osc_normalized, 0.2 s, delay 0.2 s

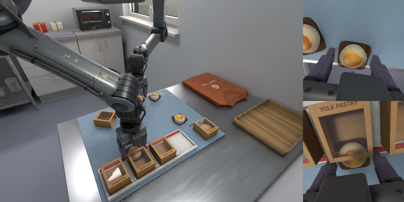R 400 -265 42, 0 0 -100, -25 -97 0, 74. L 152 -17 44, -1 0 -100, -32 -95 0, 74. Base. Camera 688 -473 532, -55 58 -59, 72 69 1

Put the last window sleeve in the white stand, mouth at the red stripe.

[-0.086, 0.008, 0.131, 0.002, 0.002, 0.077, -0.57, 0.000, 0.000, 0.000, 0.000, 0.000, 0.000, -0.58, 0.000, 0.000, 0.000]
